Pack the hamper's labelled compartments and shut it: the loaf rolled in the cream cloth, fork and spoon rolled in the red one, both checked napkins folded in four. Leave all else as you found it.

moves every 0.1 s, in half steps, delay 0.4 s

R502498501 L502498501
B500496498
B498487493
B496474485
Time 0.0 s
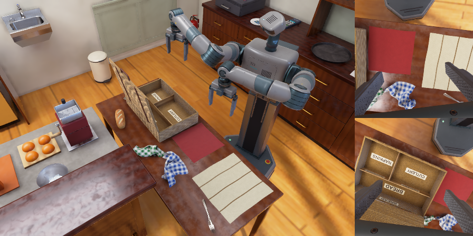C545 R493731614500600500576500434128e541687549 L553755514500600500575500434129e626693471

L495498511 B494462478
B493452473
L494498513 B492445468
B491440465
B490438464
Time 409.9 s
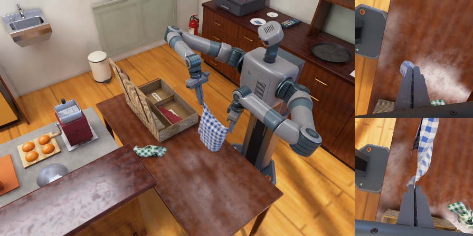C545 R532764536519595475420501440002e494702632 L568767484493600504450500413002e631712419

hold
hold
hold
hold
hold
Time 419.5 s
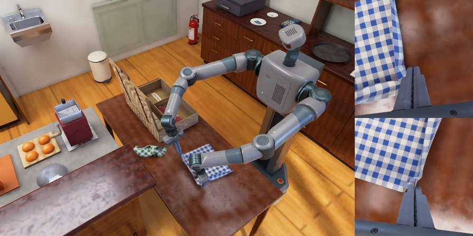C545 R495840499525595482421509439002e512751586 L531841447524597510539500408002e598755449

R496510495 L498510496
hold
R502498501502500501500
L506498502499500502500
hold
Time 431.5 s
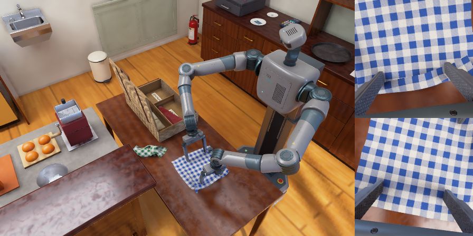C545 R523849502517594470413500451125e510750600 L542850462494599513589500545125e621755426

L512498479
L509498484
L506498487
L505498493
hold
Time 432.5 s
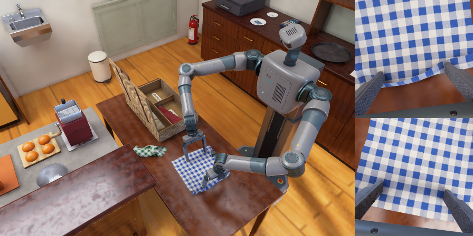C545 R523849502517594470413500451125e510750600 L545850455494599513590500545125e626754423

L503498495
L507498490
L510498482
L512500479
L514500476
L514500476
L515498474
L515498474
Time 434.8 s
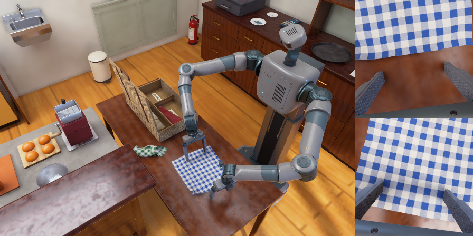C545 R523849502517594470413500451125e510751600 L554850438493599513589500545125e637753416

L507476486500500500488
L509456484
L508442488502500501490
L504430498503500502500
L501426503506500502490
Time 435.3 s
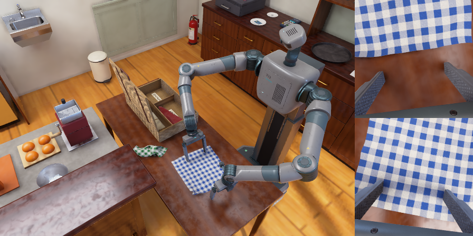C545 R523849502517594470413500451125e510751600 L555849437494599513590500545113e638753416

L500426507506500502500
L498426511506500502491
L495428514505500503500
L494430515505500503496
L496442517
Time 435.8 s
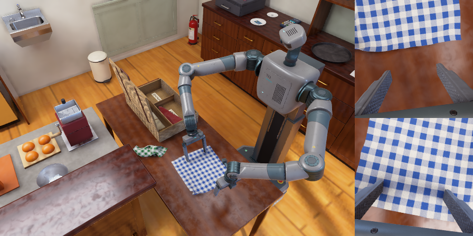C545 R523849502517594470413500451125e510751600 L556837435492599515589500545093e642747413

L497456515503500499500
L498474511
L498488506
hold
hold
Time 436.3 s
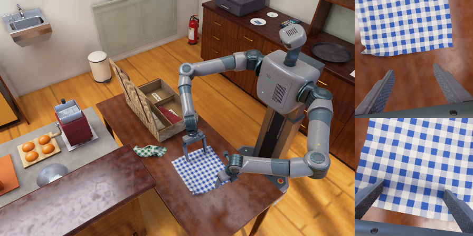C545 R523849502517594470413500451125e510751600 L555822438490598518589501545080e644741412

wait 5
R502498501 L498508503497500501496
R501488503500500500497 L493520507496500499488
R501476503502500501500 L486532513492500497500
R501468503503500502492 L483540515491500496493
R501468503508500503500 L478542518489500495500e449510525
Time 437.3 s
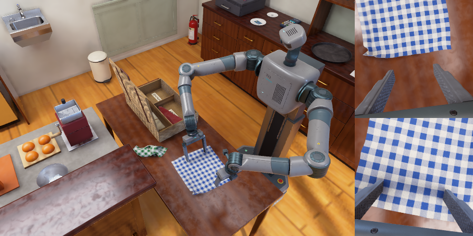C545 R523849502517594470413500451125e510751600 L554820439491598518589500545080e643739412

R498472499511502505490 L476542520489502495492
R498480499514502507500 L474542521489502495500
R495484497516502509478 L475542519489502495494
R493490495518504510500 L480546518489502495500
R491496496519506511474 L487548515489500495495
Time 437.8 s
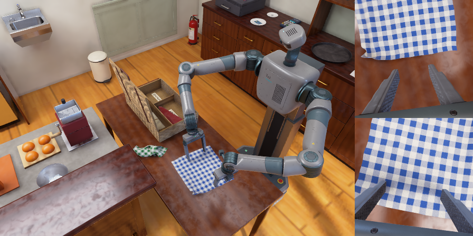C545 R523846503516595472413500451114e509748600 L551827441493599513589500545061e637741415

R489504495521506512500 L494552513491500496500
R485510494523506513487e516488428 L497552508489500498500
R489520495521506512500 L498552506491500499500
R492528497519504511500 L501548503494500498500
R499532502516502509500 L503538502
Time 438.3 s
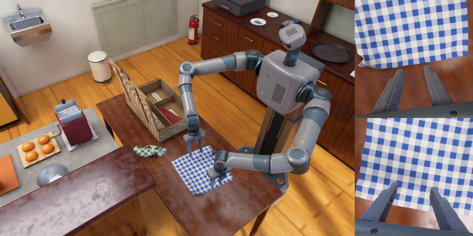C545 R521843502510598483412501453055e510743591 L546837445498600506590499544042e627745421

R502526501 L502524501498500499497
R502516501505500503500 L502512501498500499497
R502506501502500501497
R501500503502500501497
R501498503500500500497
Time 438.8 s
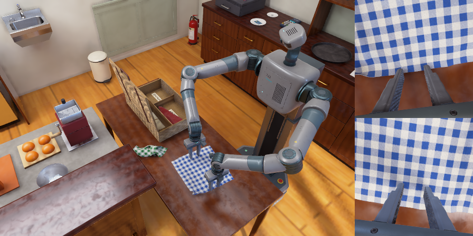C545 R519848501502600498410500456042e513742579 L545848445500600501590500544042e622750424

R502498501
R502498501499500502497
R502498501500500500497
hold
hold
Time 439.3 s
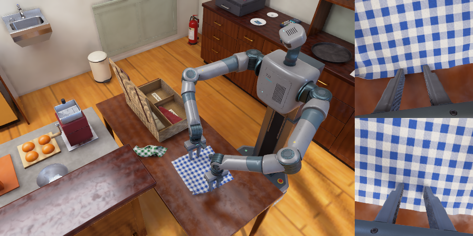C545 R519850501500600500410500456042e514743577 L545850445501600500590500544039e622751425

hold
hold
hold
hold
L503496502
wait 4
R502502501 L502502501
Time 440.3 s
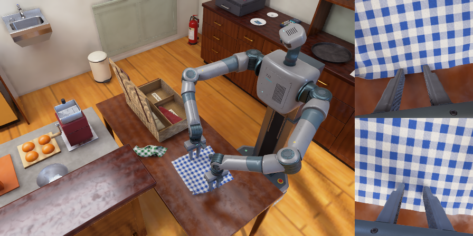C545 R519850501501600500410501456039e514743577 L545850445500600500590500544039e622751425

R502504501 L502504501
R502506501 L502506501
R502506501 L502506501
R502506501 L501506503
L501506503
L501508503
R503504502500500500495 L502506501500500500495
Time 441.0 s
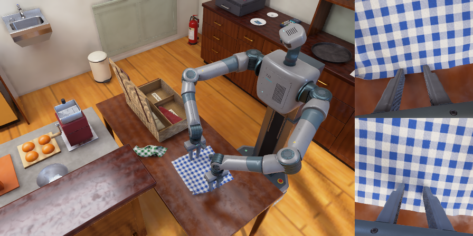C545 R519851501500600500410501456039e514744576 L545850445500600500590500544039e622751425

hold
L502506501500500500497
R502506501 L503504502
L503504502
hold
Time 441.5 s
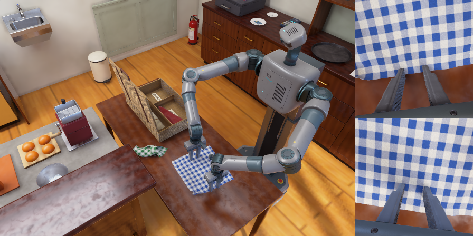C545 R519851501500600500410500456037e514744576 L545851446500600500590500544035e622752425

R502504501
hold
L503504502500500500503
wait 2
L502502501500500500497
L502504501
hold
